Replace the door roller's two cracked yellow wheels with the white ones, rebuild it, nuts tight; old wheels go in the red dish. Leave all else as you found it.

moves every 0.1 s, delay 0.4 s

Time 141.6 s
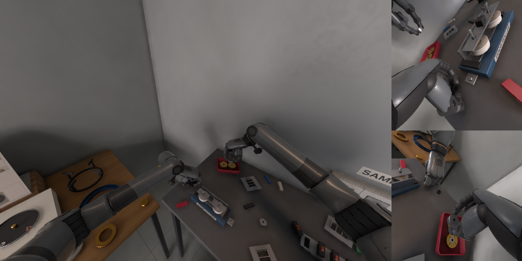C533 R546627374500600501410500544011t517527623i525564625m506545564r486543556e595585281 L493658359500600500403500474008t517472607i525439609m506457574r487460567e411608288

Lt500497499m500500497r500500497
L500499500m500500497r500500497
L500496500m500500497
L500491500
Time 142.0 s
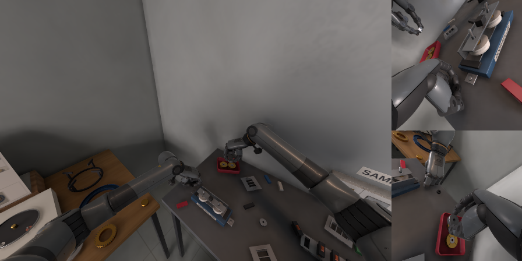C533 R546627374500600501410500544011t517527623i525564625m506545564r486543556e595585281 L493658359500600500403500474006t517471607i525440609m506456570r487460562e411608288

L500479500i500504498m500499498r500499499
L500467499
L502457496
L506452492
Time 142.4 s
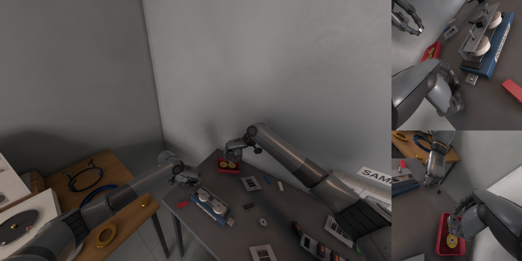C533 R546627374500600501410500544011t517527623i525564625m506545564r486543556e595585281 L493656359500600500403500474006t517471607i525439609m506456566r487460559e411608288

L513457483
L520468472
L526483465
L528498462
